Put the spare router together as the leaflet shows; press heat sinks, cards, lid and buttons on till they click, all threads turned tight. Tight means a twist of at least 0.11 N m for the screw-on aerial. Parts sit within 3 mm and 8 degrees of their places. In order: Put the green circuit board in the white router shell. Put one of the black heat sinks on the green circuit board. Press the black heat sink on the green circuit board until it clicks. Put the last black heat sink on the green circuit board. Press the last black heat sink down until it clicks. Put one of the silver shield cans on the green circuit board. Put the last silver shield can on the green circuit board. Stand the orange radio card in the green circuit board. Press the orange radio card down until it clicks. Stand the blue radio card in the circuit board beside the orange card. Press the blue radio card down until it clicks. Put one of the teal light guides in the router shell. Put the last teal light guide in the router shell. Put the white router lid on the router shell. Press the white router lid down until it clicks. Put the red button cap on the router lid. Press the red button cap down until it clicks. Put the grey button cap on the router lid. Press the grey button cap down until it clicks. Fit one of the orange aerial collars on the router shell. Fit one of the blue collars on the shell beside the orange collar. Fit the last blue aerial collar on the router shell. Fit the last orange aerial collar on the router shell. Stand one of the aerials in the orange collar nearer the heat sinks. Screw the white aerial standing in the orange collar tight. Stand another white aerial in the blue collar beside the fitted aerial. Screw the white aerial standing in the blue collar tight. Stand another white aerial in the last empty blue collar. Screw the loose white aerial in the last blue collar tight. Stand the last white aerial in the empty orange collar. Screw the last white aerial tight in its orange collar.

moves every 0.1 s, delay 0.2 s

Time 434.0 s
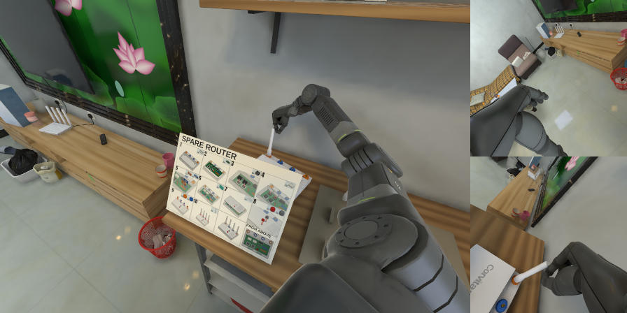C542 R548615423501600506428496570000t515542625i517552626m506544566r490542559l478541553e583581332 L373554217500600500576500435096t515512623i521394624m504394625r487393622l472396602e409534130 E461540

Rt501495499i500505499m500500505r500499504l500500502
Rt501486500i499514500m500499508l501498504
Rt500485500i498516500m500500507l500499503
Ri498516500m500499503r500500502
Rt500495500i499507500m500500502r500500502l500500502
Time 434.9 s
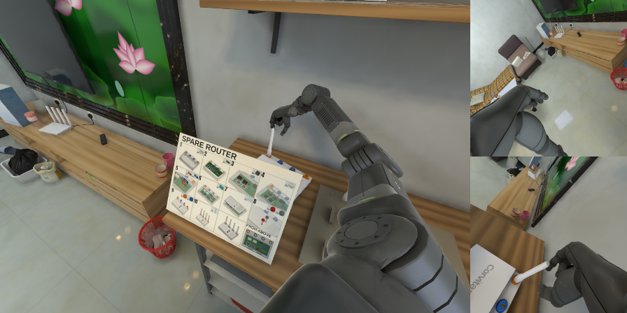C542 R548616423501600506428496570015t515526624i515568625m506543574r490541565l479539559e583581332 L373554217500600500576500435096t515512623i521394624m504394625r487393622l472396602e409534130 E461540

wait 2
R497500501t500503500i500496500
R495500501499500501500t500504499i500496499m500500499
R493500501t500502500i500498500m500501500
R491500501498500502500t500502500i500498500
R490501501498500502500t501505499i501495499m500500499r500500499l500500499
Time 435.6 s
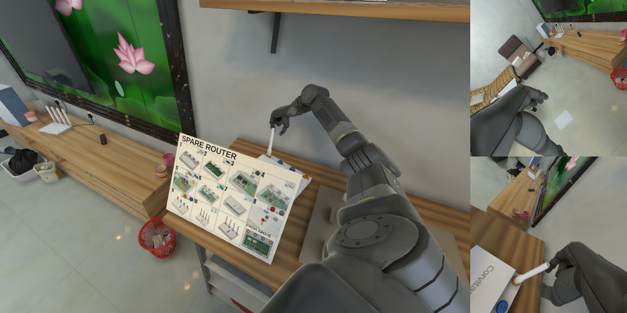C542 R546616424500600505428496570010t515529624i515565625m507544574r490540566l479539559e582581332 L373554217500600500576500435096t515512623i521394624m504394625r487393622l472396602e409534130 E461540

R491501501498500502500t501500500i500499500m499500500r500500501l500500501
R493501501t500503499i500496499m500500499r500500499l500499500
R495500500499500501500t500506498i501493498m500500497r500500497l500500498
R497500500t500509498i501491498r500500497l501500497
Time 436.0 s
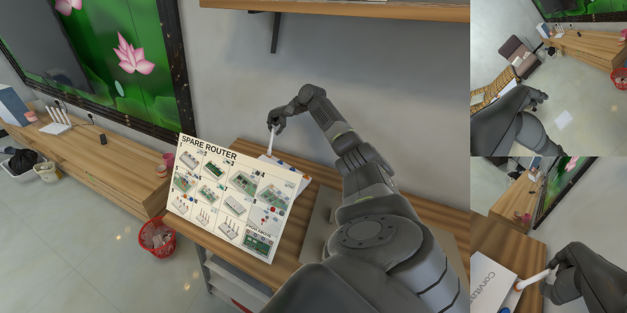C542 R543616424498600503428496570007t516531624i515563625m506544574r490540566l479539559e579581333 L373554217500600500576500435096t515512623i521394624m504394625r487393622l472396602e409534130 E461540

R498499500t499496501i499504501m500500502r500500501l500500501
Rt499493502m500500502l500500502
Rt499493502i499506501m500500502
Rt500497501i500502501m500500501
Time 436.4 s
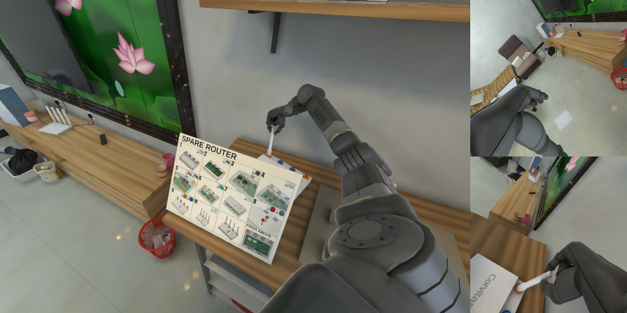C542 R542616424497600502428496570008t515530624i515564625m507544573r490540565l479539559e578582334 L373554217500600500576500435096t515512623i521394624m504394625r487393622l472396602e409534130 E461540

Rt500505500i500496500
Rt501507500
Ri501494500
Rt500505500i501495500
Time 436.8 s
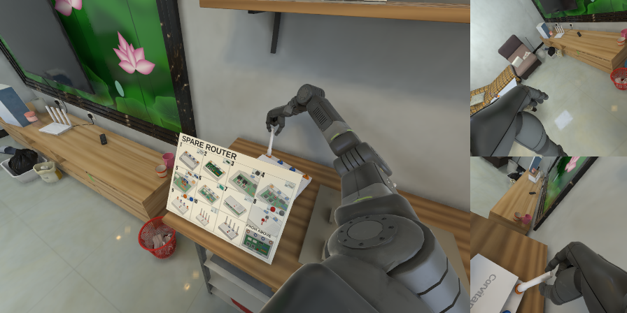C542 R542616424497600502428496570005t515533625i515561625m507544574r490540566l479539559e579582334 L373554217500600500576500435096t515512623i521394624m504394625r487393622l472396602e409534130 E461540

Rt500503500i501495500
Rt500503499i500496499
Rt501508497i501492497m500500498r500500498l500500499
Rt501512495i502488495m500500497r500500497l501500497
Ri502489496m500500497
Rt501512496i502488496m500500497r500500497l501501497
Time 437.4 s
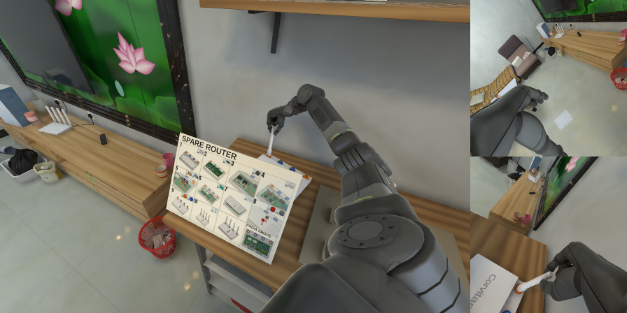C542 R542616424497600502429496570000t515536624i516558625m507544573r490540564l479539558e579582334 L373554217500600500576500435096t515512623i521394624m504394625r487393622l472396602e409534130 E461540

Rm500500497r500500497
Rm500500497l500500498
Rm500500497r500500497l500500498
hold
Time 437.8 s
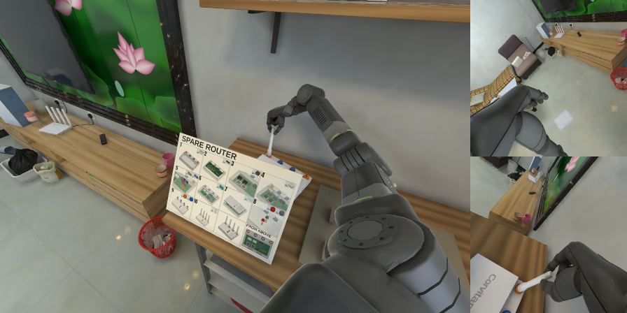C542 R542616424497600502429496570000t515536624i516558625m507544568r490540560l479540554e579582334 L373554217500600500576500435096t515512623i521394624m504394625r487393622l472396602e409534130 E461540

Rm500500497r500501497l500501498
hold
Rm500500497l500501498
Rr499501499
hold
Rm500501498r499502499l500501499
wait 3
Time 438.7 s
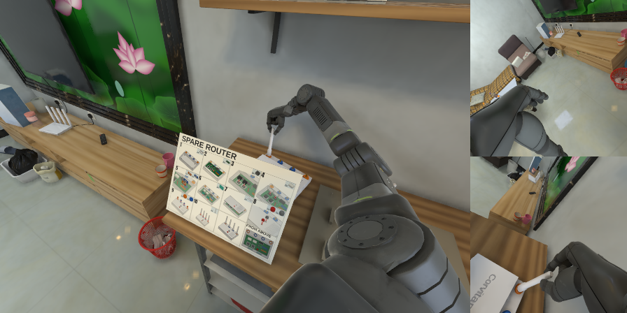C542 R542616424497600502428496570000t515536624i516558625m507545562r490543556l478542551e578582334 L373554217500600500576500435096t515512623i521394624m504394625r487393622l472396602e409534130 E461540

hold
hold
R499498500
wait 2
Rt501506498i501495498m500500501r500500501l500500501
Rt500496500i500504500m500500502r500499502
Rt498496500i501505500m500500503r500499503l500499502
Rt495497500i505503500l501499502
Rt491501500i508499500m500499502r500500502
Rt490505500i509495500m500499502l501500501
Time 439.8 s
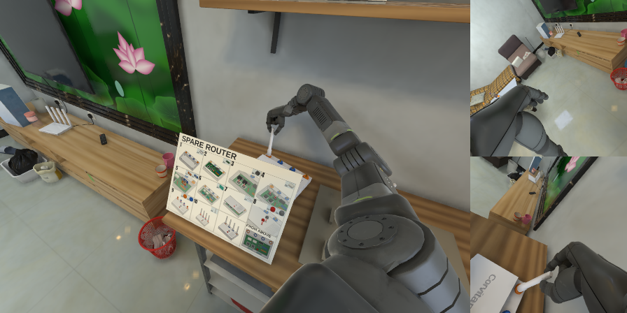C542 R542616424497600503429496570006t514533624i517562625m507545565r490542558l478542552e578581334 L373554217500600500576500435096t515512623i521394624m504394625r487393622l472396602e409534130 E461540

Rt493506500i506494500r500500501l500500501
Rt501508499i501493499m500500502r500500501l500500501
Rt507510499i496490498r500500501
Rt510512498i494488496r500500501l501500501
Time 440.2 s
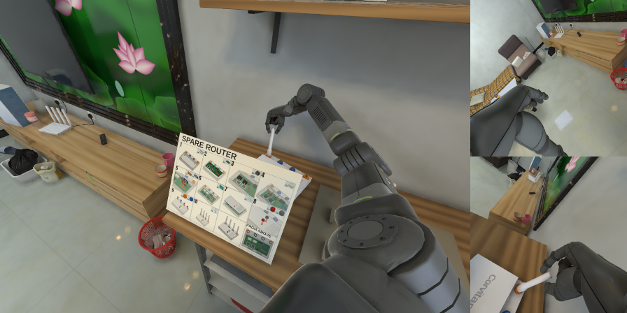C542 R542616424497600502429496570000t504538624i526556625m507544567r490542560l478541554e578581334 L373554217500600500576500435096t515512623i521394624m504394625r487393622l472396602e409534130 E461540

Rt510506499i496492497
Ri497492497r500500501
Rt510507498i497492497
Rt510508497i497491496m500500501
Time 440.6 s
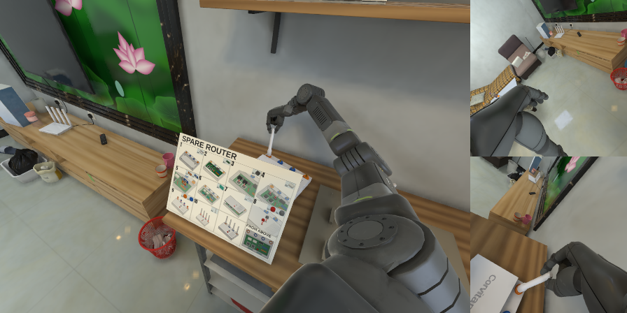C542 R542616424497600503428496570000t507540624i523555626m507544568r490542561l479541555e579582334 L373554217500600500576500435096t515512623i521394624m504394625r487393622l472396602e409534130 E461540

Rt510509497i497490496
Rt510510496i497489495
hold
Rt509512496
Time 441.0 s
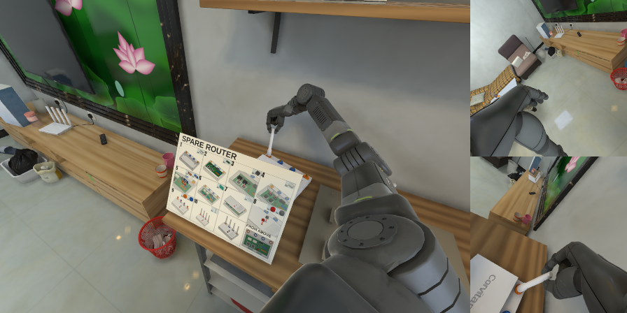C542 R542616424497600502428496570000t509538624i520557626m507544569r490542561l479541555e578581334 L373554217500600500576500435096t515512623i521394624m504394625r487393622l472396602e409534130 E461540

Rt509512496i500488496l500500501
Rt504498500i498501500
Rt504495500i498504500
Rt503495500i499504500
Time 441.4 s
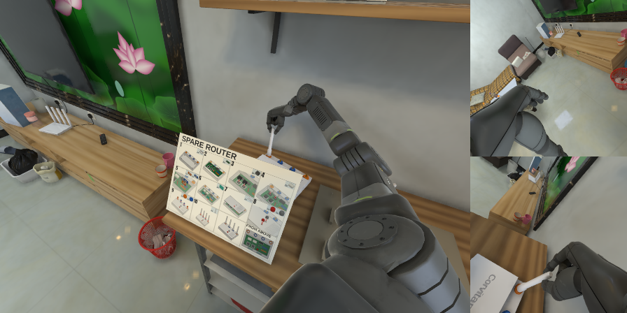C542 R542616424497600502428496570000t513537624i516559626m507544569r490542562l478541556e578581334 L373554217500600500576500435096t515512623i521394624m504394625r487393622l472396602e409534130 E461540

Rt498497500i502503500
Rt492500500i507500500
Rt489504500i510497500
Rt490506500i509495500
